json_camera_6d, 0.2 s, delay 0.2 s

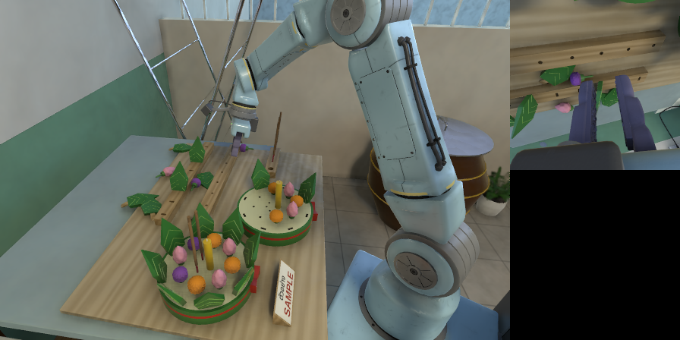R -54 -56 774, -22 91 35, 7 37 -93, 18. Base. Camera 547, 1 -83 -56
{"arm": {"position": [-0.054, -0.056, 0.774], "rotation": [0.972, 0.183, 0.150, 0.072, 0.373, -0.925], "gripper": 0.018}, "base": [0.000, 0.000, 0.000]}

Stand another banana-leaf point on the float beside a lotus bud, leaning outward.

{"arm": {"position": [-0.153, -0.054, 0.798], "rotation": [0.960, 0.279, -0.004, -0.073, 0.238, -0.969], "gripper": 0.018}, "base": [0.000, 0.000, 0.000]}
